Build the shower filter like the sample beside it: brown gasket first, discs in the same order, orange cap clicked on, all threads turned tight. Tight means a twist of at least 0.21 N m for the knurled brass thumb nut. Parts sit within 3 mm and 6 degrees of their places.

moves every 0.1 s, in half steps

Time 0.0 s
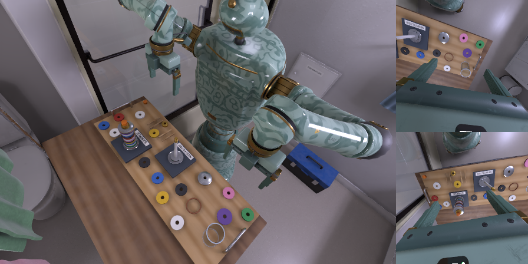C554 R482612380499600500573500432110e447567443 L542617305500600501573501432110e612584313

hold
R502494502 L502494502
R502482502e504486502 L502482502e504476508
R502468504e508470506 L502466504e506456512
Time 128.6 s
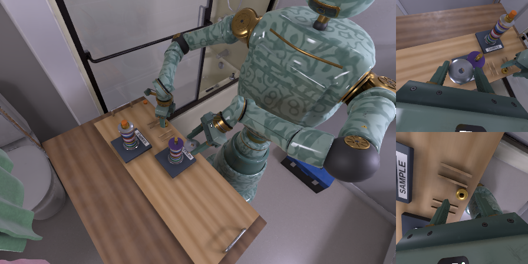C554 R480679393500600500523500597060e493620465 L508643341435574486479500598058e583575295

L432480538
L446494530
L464502520
L482504510
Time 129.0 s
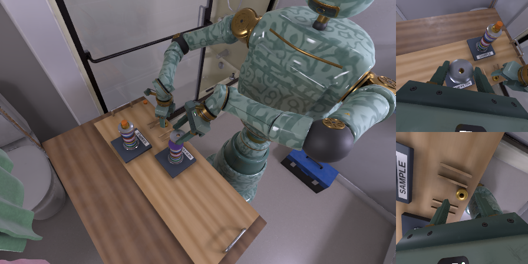C554 R480679393500600500522500597060e492620465 L494640349435575486479500598058e575575304

hold
hold
L502500500
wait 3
L502500500
hold
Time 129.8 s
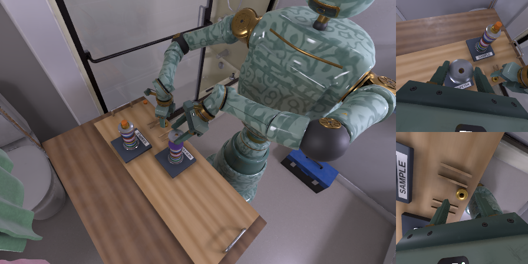C554 R480679393500600500523500597060e493620465 L493640349435574486479500598058e575576305

hold
hold
L500502500
L500508500
L500512500
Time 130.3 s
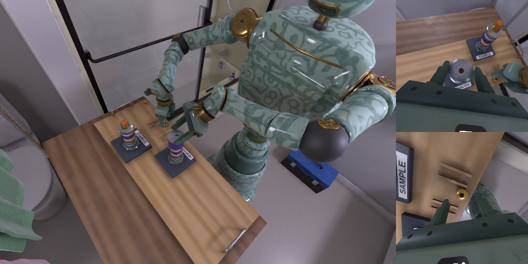C554 R480679393500600500523500597060e493620465 L493642349435574486479500598058e575576305

L500516500
L500518500
L500520500
L500526500
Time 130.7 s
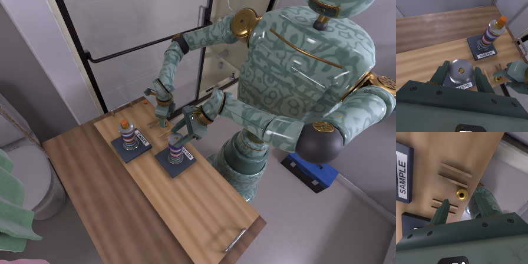C554 R480679393500600500523500597060e493620465 L493646349435574486479500598058e574579305

L502530500
L502526500
L500516500
L502508500
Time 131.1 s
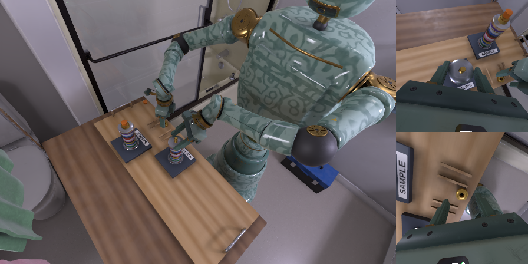C554 R480679393500600500522500597060e493620465 L493651349434574486479500598058e574583306

L502504500
hold
R500500500
L500500500500500500500
hold
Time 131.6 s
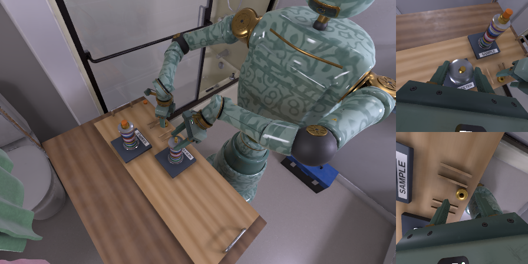C554 R480679393500600500522500597060e493620465 L493651349434574485479501598058e574583306

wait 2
R500498500500500500486 L500500500500500500513
hold
L500502500502500500500
hold
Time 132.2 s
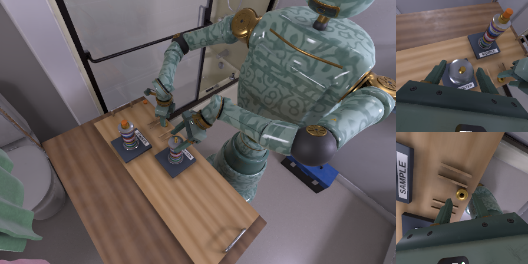C554 R480679393500600500523500597046e492620465 L493651349434574486479500598071e574583306

hold
L502498502
hold
R500504502 L508498502
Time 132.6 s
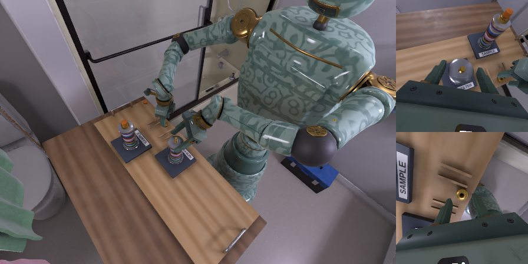C554 R480679393500600500522500597046e492620465 L493651349434574486479500598071e574583306

R496510502 L520500502
R496518500 L540500502
R500526500 L558502502
R502524500 L574510496
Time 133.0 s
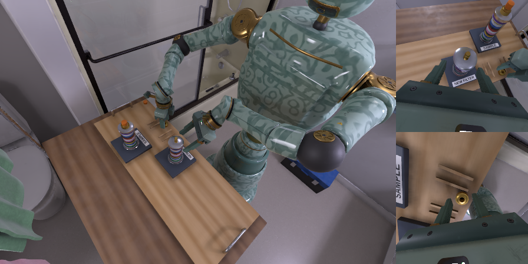C554 R479684394500600500522500597046e493621465 L503652350434574486479500598071e576583302

R500516500 L582520488
R500508500 L582534480
L576544472
R502500500 L566548472
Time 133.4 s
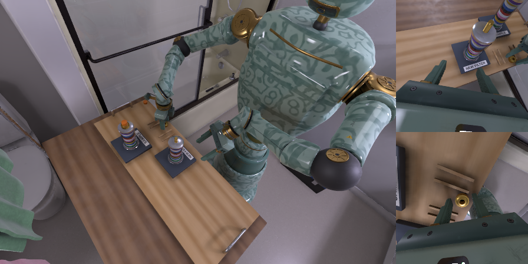C554 R479686393500600500522500597046e494622464 L518658345434574486479500598071e584587294

L554548476
L536538484
L522524490
L512512496
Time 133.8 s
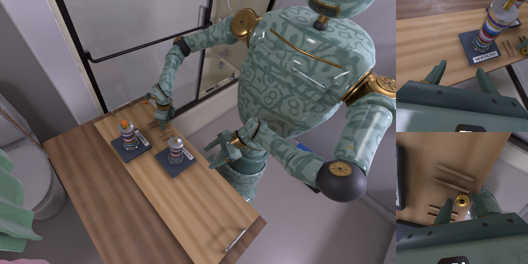C554 R479686393500600500522500597046e494622464 L527667341434574486479500598071e590593290

hold
hold
R500500500500500500478
L500498500
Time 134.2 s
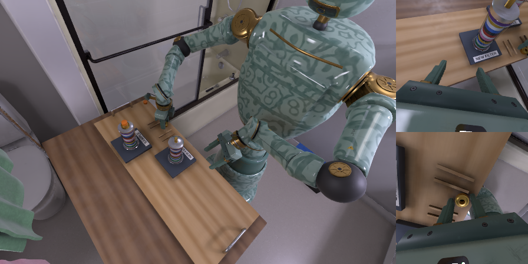C554 R479686393500600500522500597030e494622464 L528667341434574486479500598071e590593290

hold
hold
hold
R502492500500496500493
R502484498500492500500
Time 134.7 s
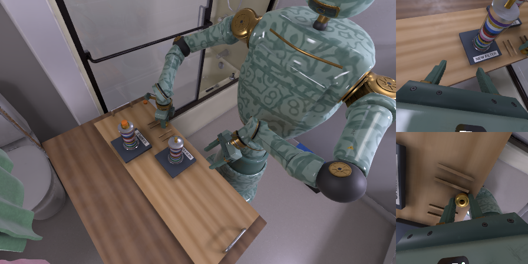C554 R479685393500600500520500598031e494622464 L527667341434574486479500598071e590593290

R504468494500482500500
R508452486500474500500
R516440476500468500500
R522434468500464500500
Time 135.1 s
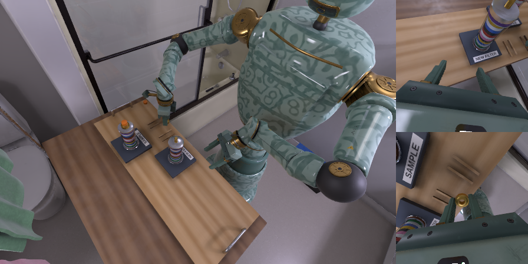C554 R482674389500600500500500600031e491619463 L527667341434574486479500598071e590593290

R528432460500462498500
R530432454500462498500
R532434448500464500500
R534436442500464500500
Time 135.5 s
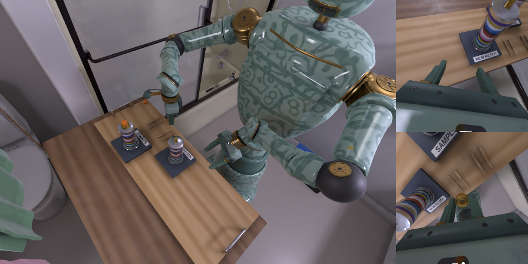C554 R488659379500600500471500596031e487615453 L527667341434574486479500598071e590593290

R532436438500462500500
R530438434500462498500
R526446432500464498500
R522450430498464500500
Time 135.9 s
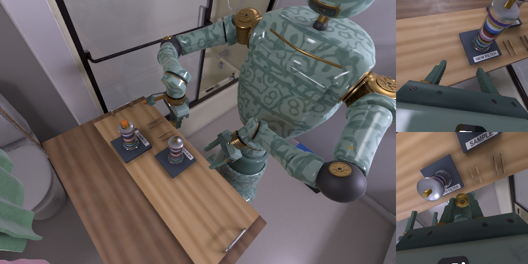C554 R494646364500600500445500583031e483609436 L527667341434574486479500598071e590593290

R520458432498464500500e504486424
R518466436500468500500e510490428
R514476450500476500500
R512484468498486500500
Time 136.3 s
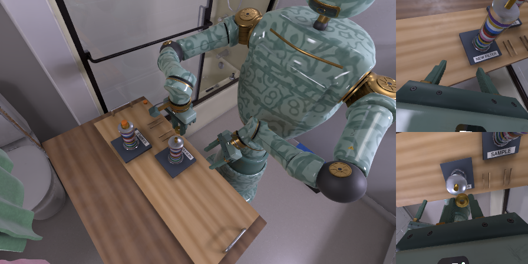C554 R498640351501600501428500570031e485606421 L527667341434574486479500598071e590593290

R506492486498492500500
R502496496
hold
hold
hold
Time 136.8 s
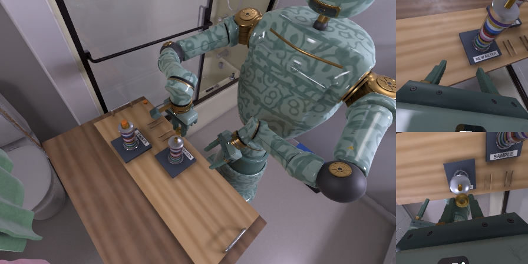C554 R498639350501600500427500568031e485606419 L527667341434574486479500598071e590593290

R498502500
R496504496
R494504492
R494502492
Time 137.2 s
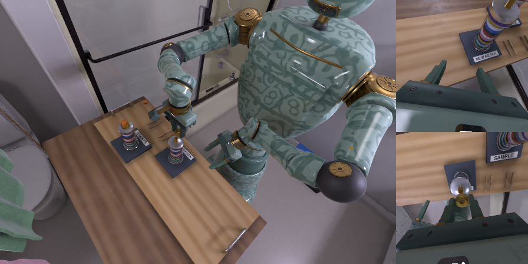C554 R497640349501600500427500568031e486606418 L527667341434574486479500598071e590593290

R494502492
R494502492
R496504494
R496506494
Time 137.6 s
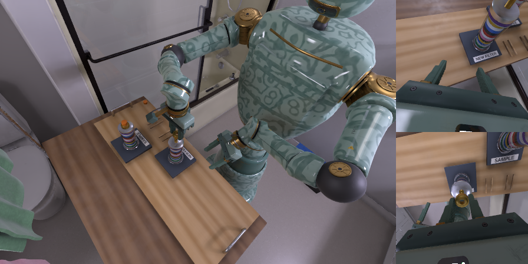C554 R496641347501600500427500568031e487607417 L527667341434574486479500598071e590593290

R496508496
R498508496
R500508498
R500510500
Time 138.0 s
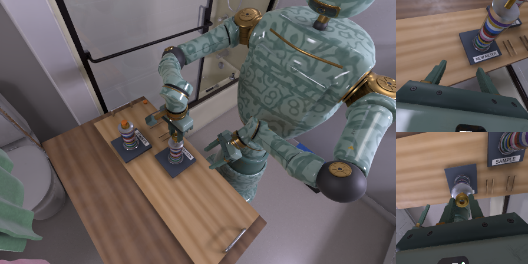C554 R495643346501600500427500568031e487609416 L527667341434574486479500598071e590593290

R500510500
R500510500
R502510502
R500498500
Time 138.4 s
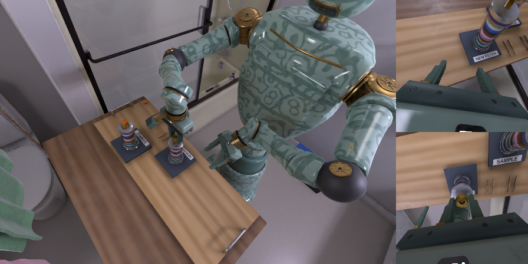C554 R496646347501600500427500568031e488611416 L528667341434574486479500598071e590593290

hold
hold
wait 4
R502502500
R502504500
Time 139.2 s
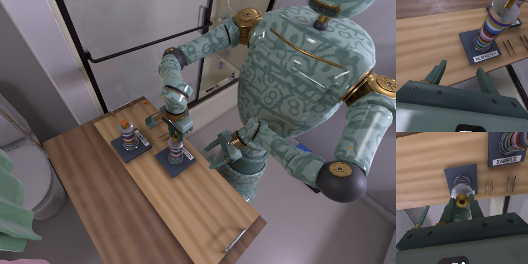C554 R495644346501600500427500568031e488610416 L527667341434574486479500598071e590593290

R500506500
R500504500
R500502500
R500502500
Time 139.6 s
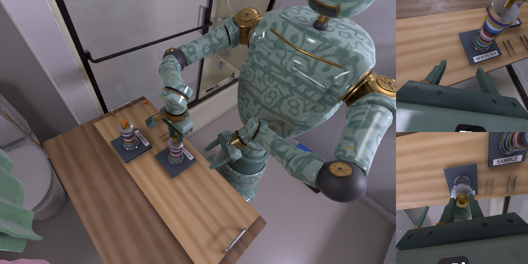C554 R495646346501600500427500568031e488611416 L528667341434574486479500598071e590593290

R500504500
R500504500
R500504500
R500506500
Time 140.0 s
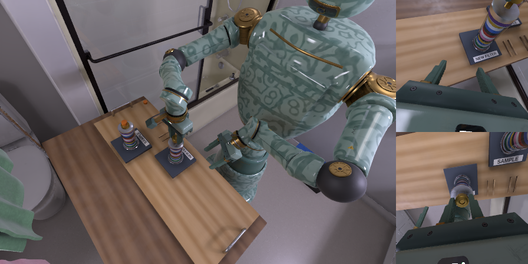C554 R495646346501600500427501568031e488611416 L528667341434574486479500598071e590593290

R500506500
R500504500
R500504500
R500506500
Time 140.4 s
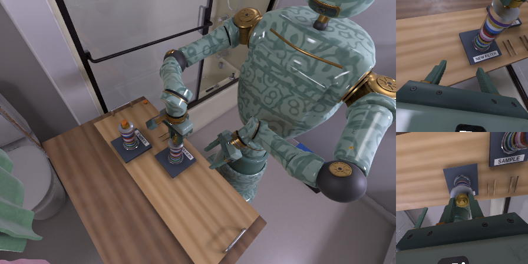C554 R496648347501600500427500568031e489612417 L528667341434574486479500598071e590593290

R500506500
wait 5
R500506502
R502506500
R502506498
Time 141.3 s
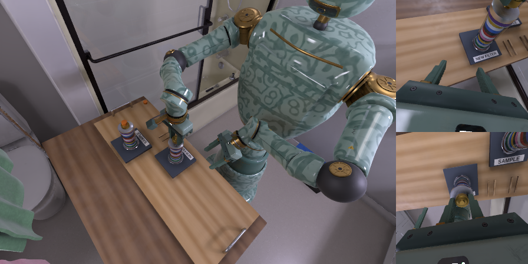C554 R496648347501600500427500568031e489612417 L528667341434574486479500598071e590593290

R500506498
hold
R498504498
hold
R496506498
R496506500
R496506502
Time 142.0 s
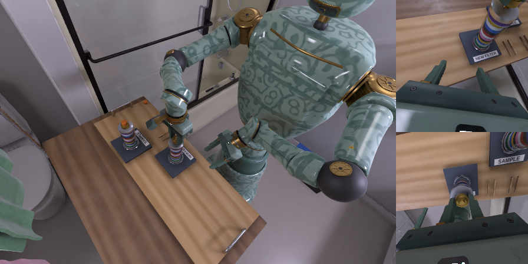C554 R496648347501600500427501568031e489612417 L528667341434574486479500598071e590593290

hold
R498506502
R498506504
R500506504
hold
R502506504
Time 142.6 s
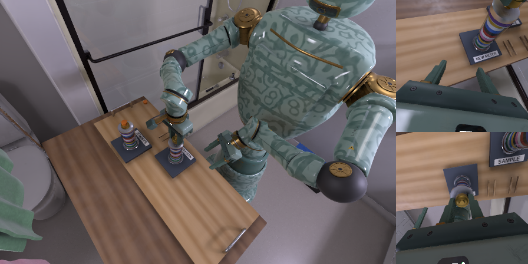C554 R496648347501600500427501568031e489612417 L528667341434574486479500598071e590593290

R504506504
R504506502
hold
R506506500
R506506498
R504506498500500500500
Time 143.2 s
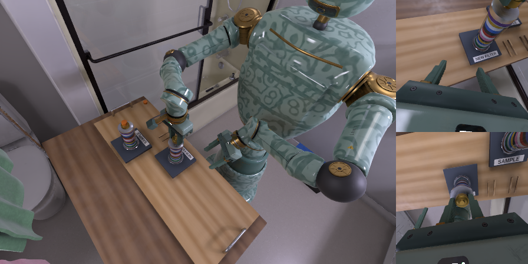C554 R496648347500600500427500568031e489612417 L527667341434574486479500598071e590593290

R504506496
hold
R502506494
R500506492
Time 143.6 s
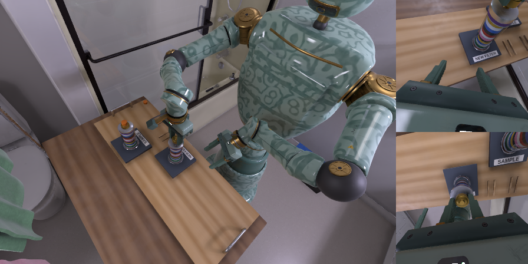C554 R496648347500600500427500568031e489612416 L528667342434574486479500598071e590593290

R498506494
R498504496
R498504498
R500504502
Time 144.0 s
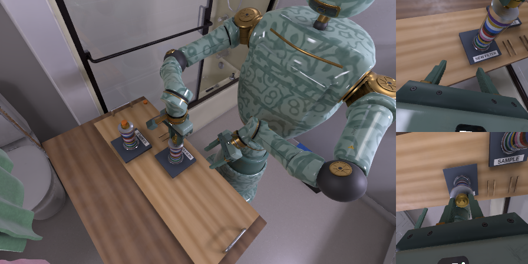C554 R496648347500600500427500568031e489612416 L528667341434574486479500598071e590593290

R500506504
R502506506500502500500
hold
hold
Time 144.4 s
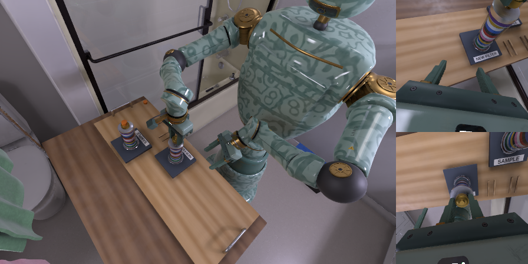C554 R496648347500600499427500569031e488612417 L528667341434574486479500598071e590593290

hold
R502506504
R500506506
R500506508
R500506510
R500508512
hold
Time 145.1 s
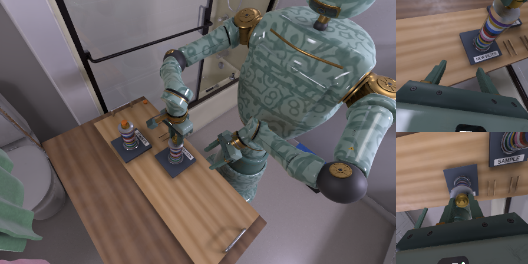C554 R496648347500600499427501569031e488612418 L528667341434574486479500598071e590593290

R500498502500500500500
hold
hold
R500498504
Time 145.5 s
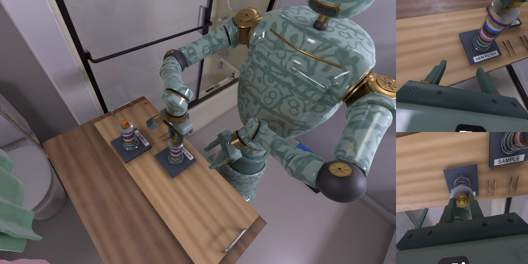C554 R496648347500600499428501569031e489612417 L527667341434574486479500598071e590593290

hold
R500498504500520500500
R500498504500564500500
R500498504500598498500
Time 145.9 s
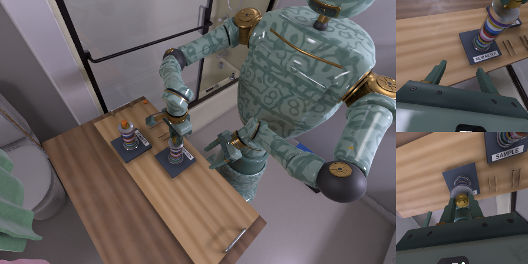C554 R495648347499600499444501583031e488611418 L527667341434574486479500598071e590593290

R500498504500608498500e488476506
R500498504500608498500
R500498502500610498500
R500498502500612498500
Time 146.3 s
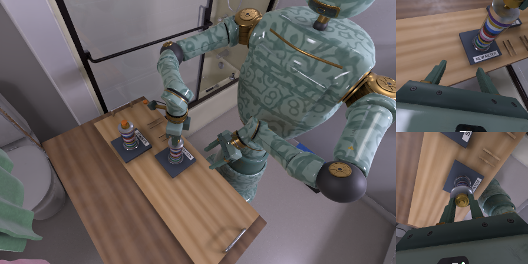C554 R495648347499600499522501598031e485605419 L527667341434574486479500598071e590593290

R500498502500612498500
R500498502500610498500e494480502
R500498502500608498500
R500498502500610498500
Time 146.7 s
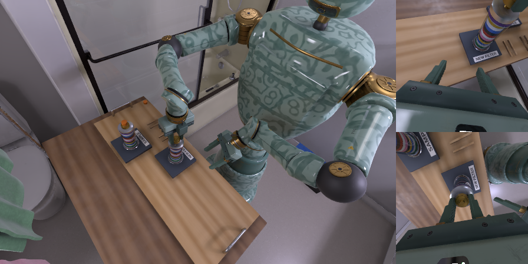C554 R495648347499600499587501549031e484600419 L527667341434574486479500598071e590593290

R500498500500608498500
R500498500500608498500
R500498500500610496500
R500498500500608496500
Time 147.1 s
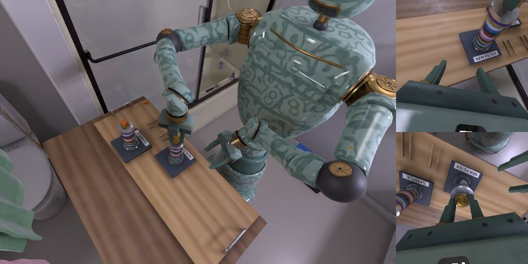C554 R495648347499600499595500469031e482594419 L528667341434574486479500598071e590593290

R500498500500610498500e498482500
R500498500500610498500
R500498500500608498500
R500498500498608498500
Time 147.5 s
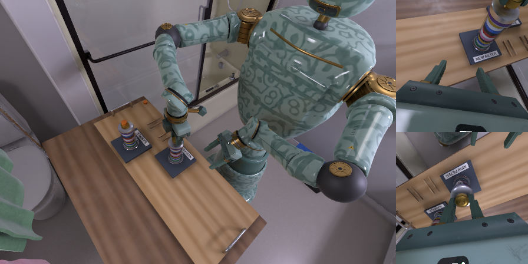C554 R496648347500600500541500409031e482589419 L528667341434574486479500598071e590593290

R500498500498608498500
R500498500500610498500
R500498502500610498500
R500498502500588498500
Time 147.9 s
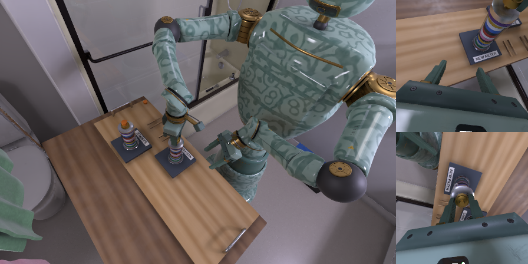C554 R495648347500600499460499408031e482583418 L528667341434574486479500598071e590593290

R500498502500544500500
hold
hold
R500498502500500500514
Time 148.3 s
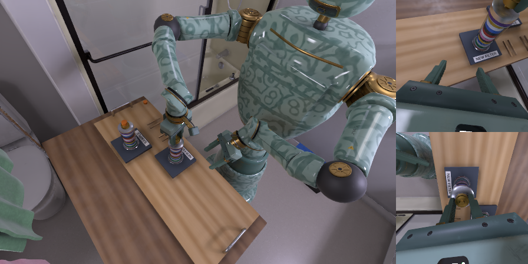C554 R495648347500600499443499418031e482582418 L527667341434574486479500598071e590593290

hold
hold
hold
R502500500500494500500
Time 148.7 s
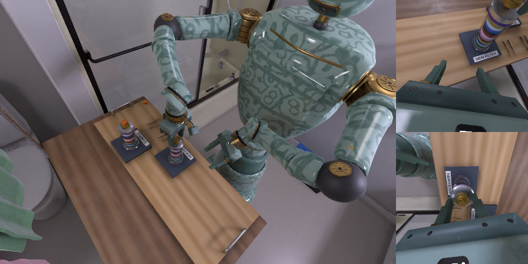C554 R495648347500600499443499418045e482582419 L527667341434574486479500598071e590593290

R502500500500460500500
R502498500500420502500
R500498500500400502500e500528502
R500500502500394502500
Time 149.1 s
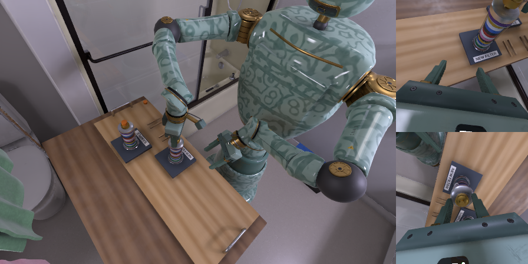C554 R496648347500600499490499400045e482585419 L528667341434574486479500598071e590593290

R500500502500394502500
R500498500500396502500
R500500500500396502500
R500500500500396502500
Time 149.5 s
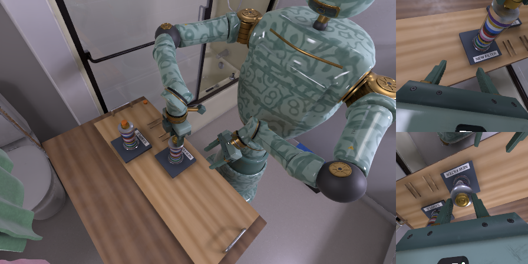C554 R495648347500600499565500424045e482590419 L528667341434574486479500598071e590593290

R502500502500396502500
R502500502500396500500e504528502
R500498500500396500500
R500500500500396502500
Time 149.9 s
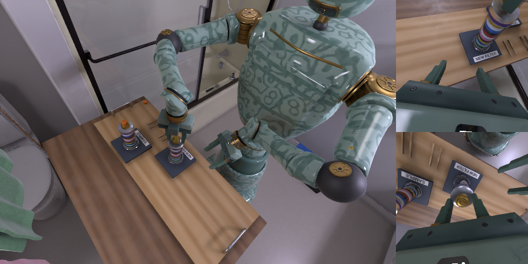C554 R495648347500600499600499493045e483596419 L527667341434574486479500598071e590593290

R500500500500394502500
R502498500500394502500
R500498500498396502500e508528500
R500500502498396502500
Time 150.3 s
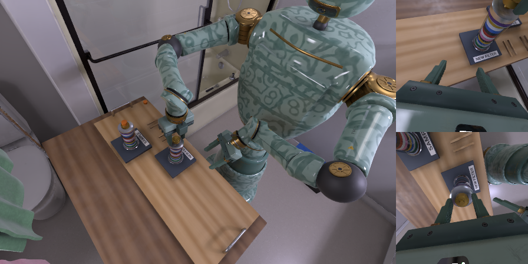C554 R495648347500600499574501567045e484601419 L527667341434574486479500598071e590593290

R500500502500396502500
R500500500500396502500
R500500500500396502500e510528494
R502500500500396502500
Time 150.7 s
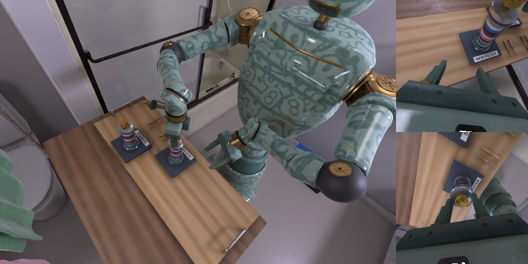C554 R495648347500600499505501600045e486606419 L528667341434574486479500598071e590593290

R502498500500396502500
R500498502500396502500
R502500502500396502500
R502500500500396502500e516530494
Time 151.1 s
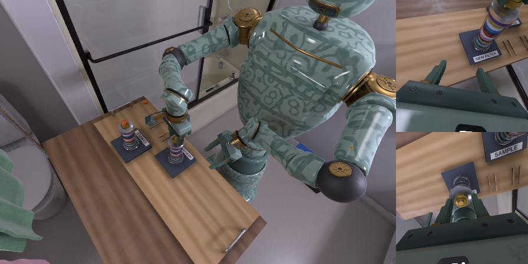C554 R495648347500600499439500580045e488611418 L528667341434574486479500598071e590593290

R500500500500396502500
R500500500500396502500e506512498
R500500500500394500500e498498502
R500498502500400500500
